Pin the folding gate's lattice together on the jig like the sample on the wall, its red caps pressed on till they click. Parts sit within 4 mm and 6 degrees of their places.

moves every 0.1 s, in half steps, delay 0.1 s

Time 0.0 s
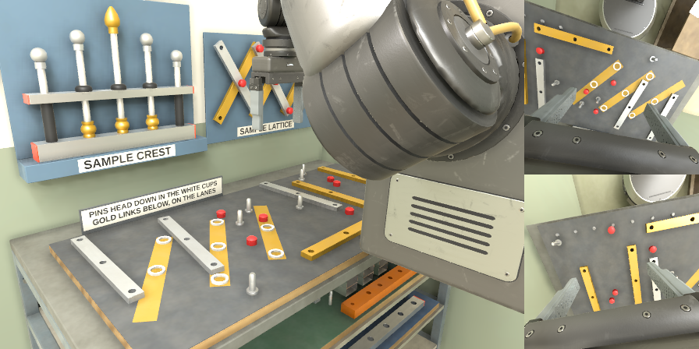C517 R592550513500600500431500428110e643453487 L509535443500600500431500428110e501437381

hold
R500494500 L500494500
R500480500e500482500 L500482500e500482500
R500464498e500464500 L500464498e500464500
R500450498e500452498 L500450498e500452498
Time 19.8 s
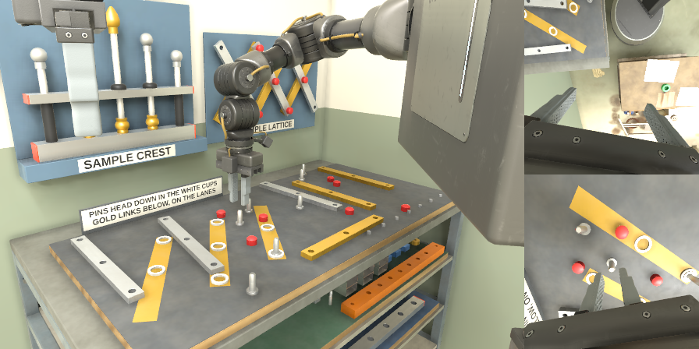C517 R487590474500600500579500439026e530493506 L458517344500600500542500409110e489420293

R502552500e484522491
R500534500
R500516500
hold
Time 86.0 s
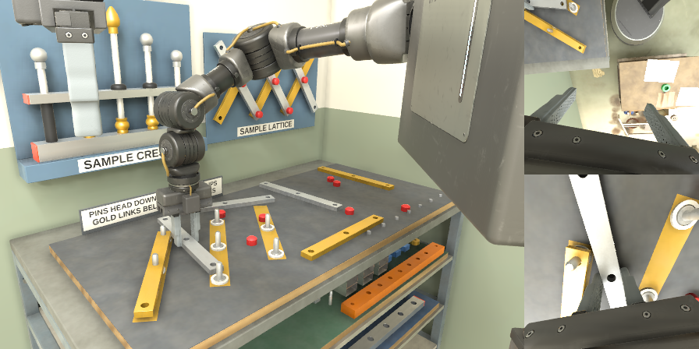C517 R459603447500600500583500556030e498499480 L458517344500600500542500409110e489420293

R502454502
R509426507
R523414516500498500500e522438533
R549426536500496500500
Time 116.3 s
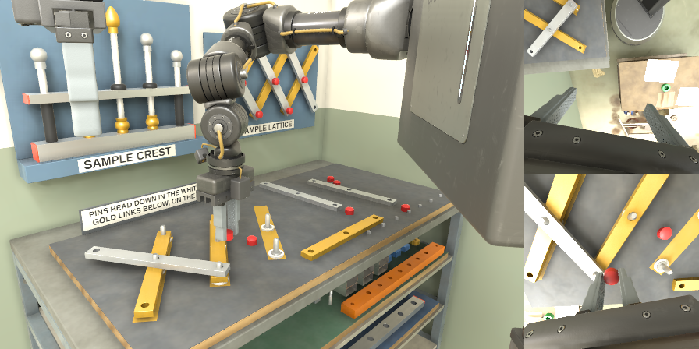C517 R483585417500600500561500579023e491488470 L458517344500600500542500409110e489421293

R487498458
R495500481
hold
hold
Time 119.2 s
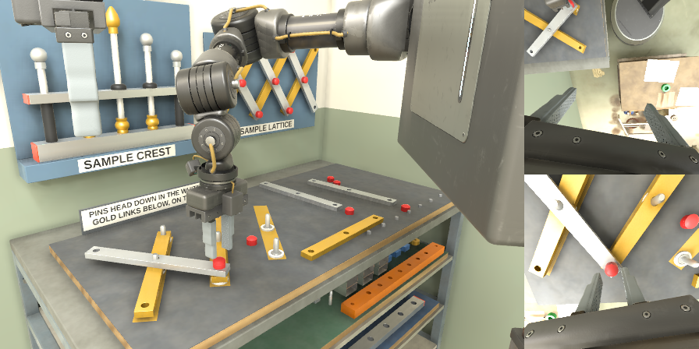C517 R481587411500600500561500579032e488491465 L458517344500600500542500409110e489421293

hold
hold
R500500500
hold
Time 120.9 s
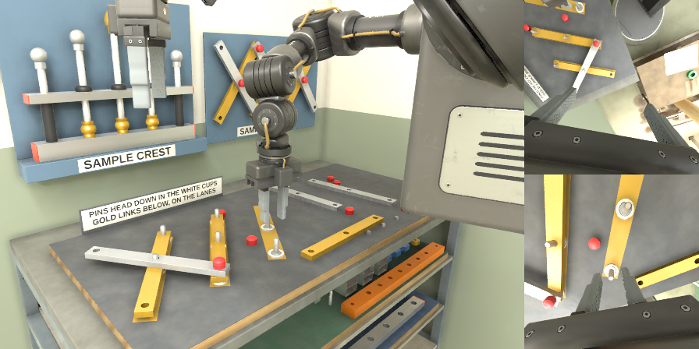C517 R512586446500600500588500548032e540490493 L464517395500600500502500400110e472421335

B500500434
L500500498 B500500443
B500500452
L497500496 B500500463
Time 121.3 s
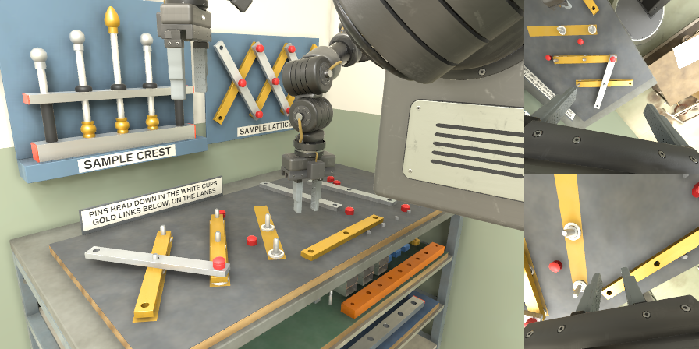C517 R530586457500600500595500532032e565490498 L473517415500600500484500401110e470421355

R497500496 L497500496 B500500476
L497500496 B500500489
L497500494
hold
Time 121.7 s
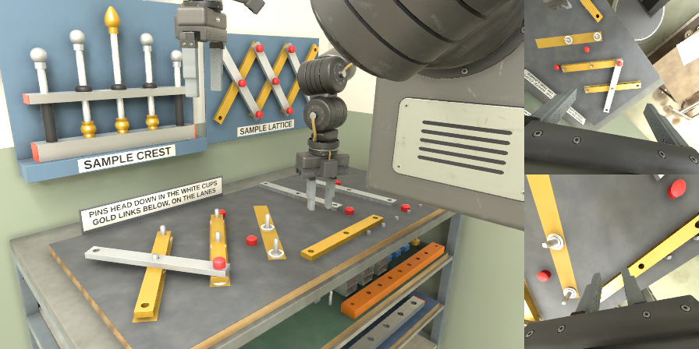C517 R534586459500600500596500527032e571490499 L476517420500600500480500402110e470421360

R498498498
hold
hold
hold
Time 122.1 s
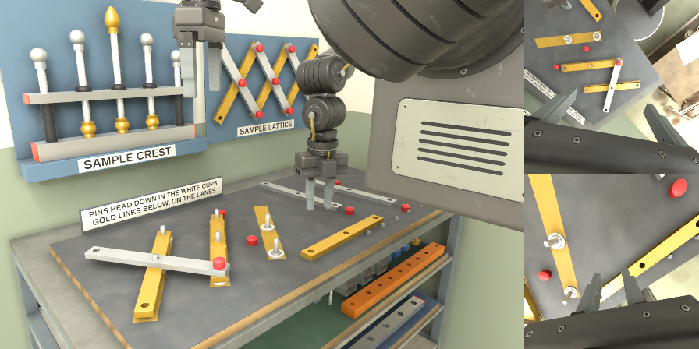C517 R534586459500600501596500527032e571490498 L476517419500600500480500402110e470420359

hold
hold
R508500499500514500510
R516500499500528500500
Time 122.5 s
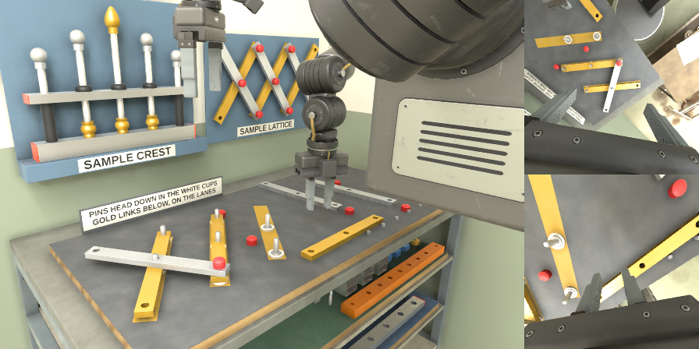C517 R534586459500600501597500524036e571490499 L476517419500600500480500402110e470420359

R524502498500544500500
R530504497500554500500
R536504496500562500500
R536504496500566500500
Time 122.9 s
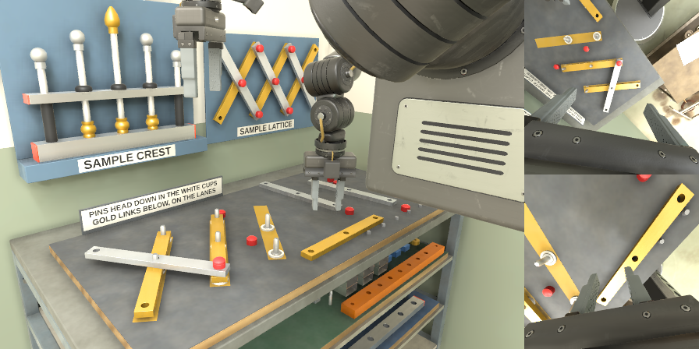C517 R540586458500600500599500488042e575492500 L476517419500600500480500402110e470421359

R536506498500566500500e515492505
R536506496500566500500e511482506
R532504498500560500500e513488506
R528504497500552500500
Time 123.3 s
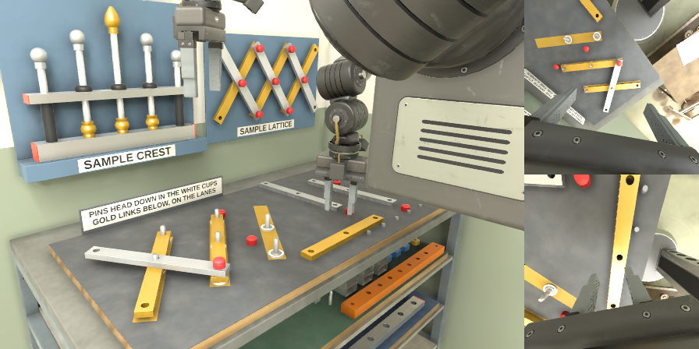C517 R547587458500600501583500445042e578491502 L476517419500600500480500402110e470420359

R522508498500540500500
R516510497500528500500
R508508499498514500500
R502502500
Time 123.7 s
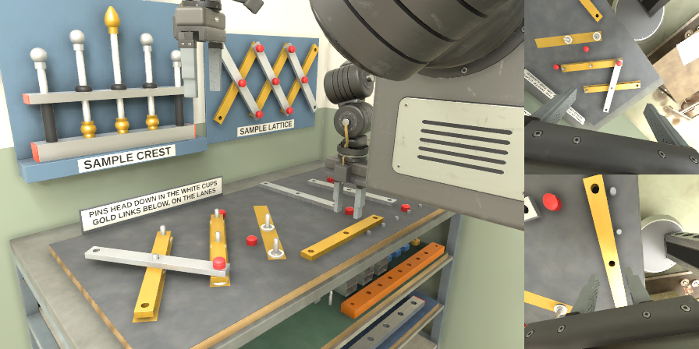C517 R551589458500600500570500428042e581493503 L476517419500600500480500402110e470420359

R500500500500500500500
hold
hold
R498526500
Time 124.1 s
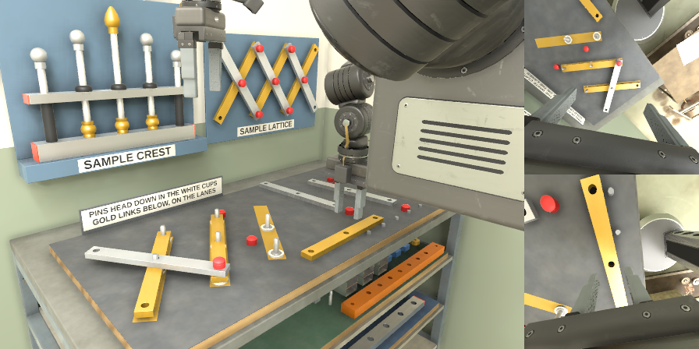C517 R551589458500600500570500428042e581493503 L476517419500600500480500402110e470420359

R498552500
R500562500
R500554500
R502538500
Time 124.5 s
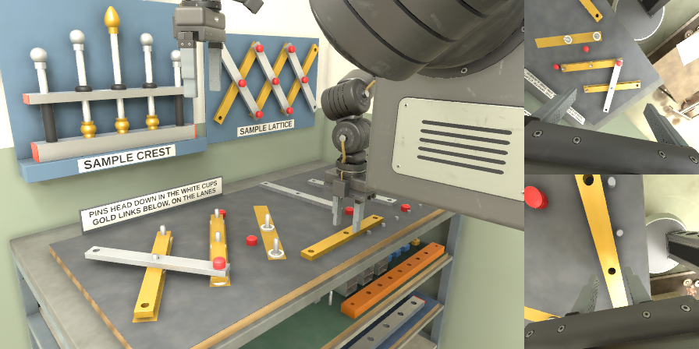C517 R550600458500600500570500428042e581502502 L476517419500600500480500402110e470420359

R500522500
R500508500
hold
hold
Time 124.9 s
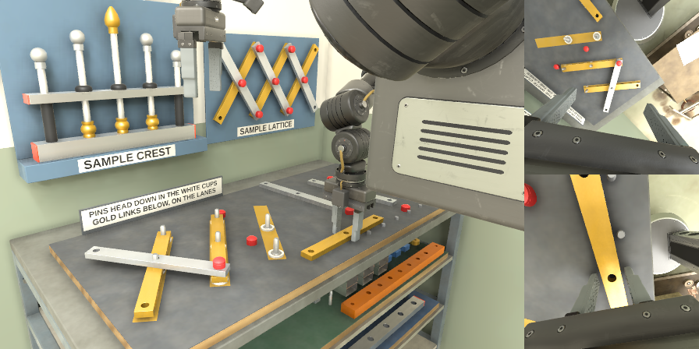C517 R550603458500600500570500428042e581504501 L476517419500600500480500402110e470420359

R500500500500500500460
R500500500500500500460
R500500500500500500460
hold
hold
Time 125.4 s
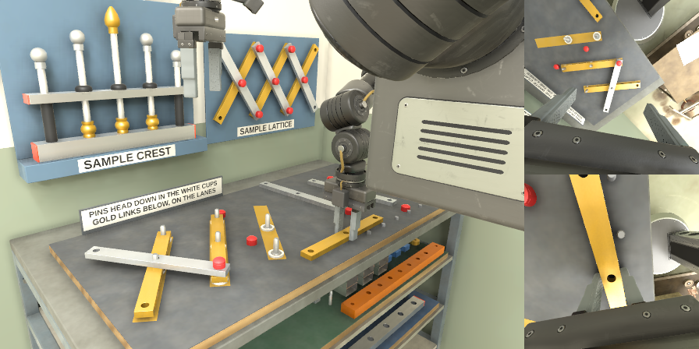C517 R550603458500600500570500428030e581504501 L476517419500600500480500402110e470420359

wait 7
R500480498e494480501
R500456498e492460503
R494430501500498500500
R484416503500492500500
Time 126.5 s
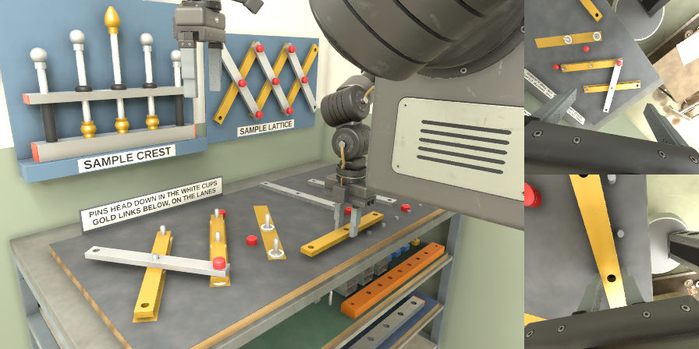C517 R550597458500600500570500428030e580498502 L476517419500600500480500402110e470421359

R457424510500476500500
R432444516500460498500
R414472521500450498500
R406488522500448500500
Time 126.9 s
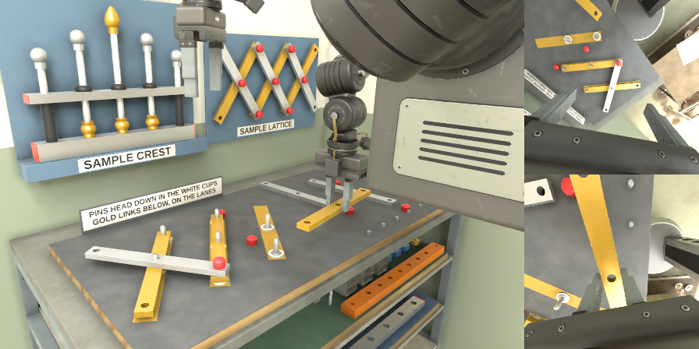C517 R540584460501600500583499444030e574488500 L476517419500600500480500402110e470420359

R408498522500448502500e449486474
R408498522500446502500
R408500522502446502500
R410502520502448502500
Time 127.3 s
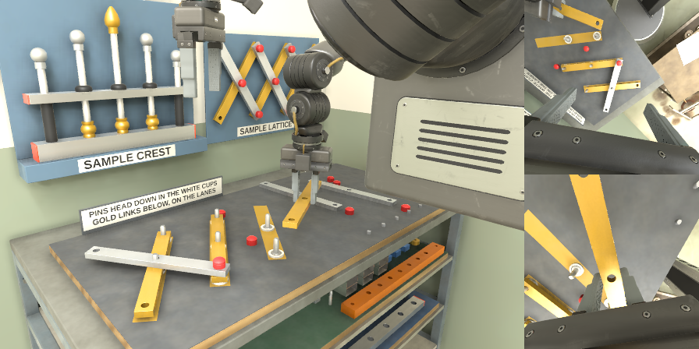C517 R521584465501600500598499479030e563486494 L476517419500600500480500402110e470420360

R420514518500454502500
R434526516500462500500
R459534511500476500500
R481532505500488502500
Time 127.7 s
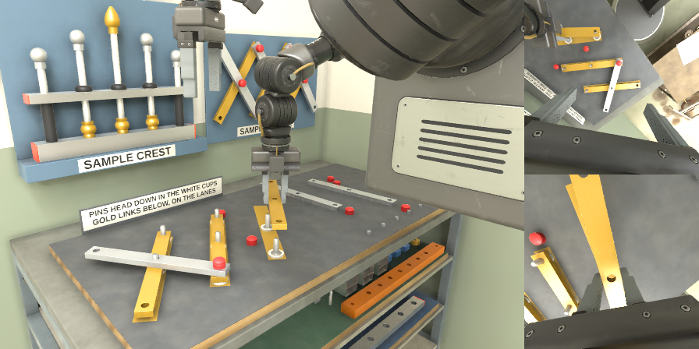C517 R506588468501600500600499510030e554488487 L475517419500600500480500402110e470420359

R498520500
R502506500
hold
hold
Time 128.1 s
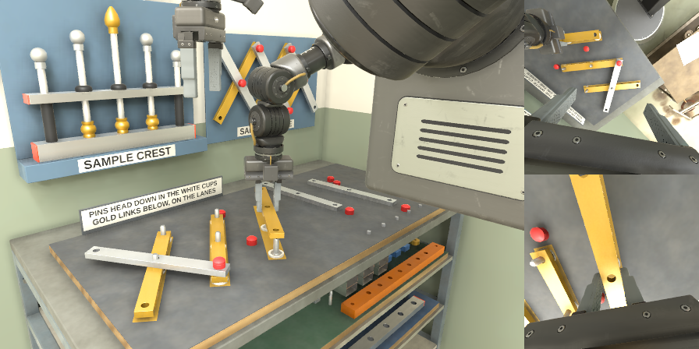C517 R505591468500600500599500513030e554490487 L476517419500600500480500402110e470420359

hold
R500500498
R502502500502498500500
R502506500
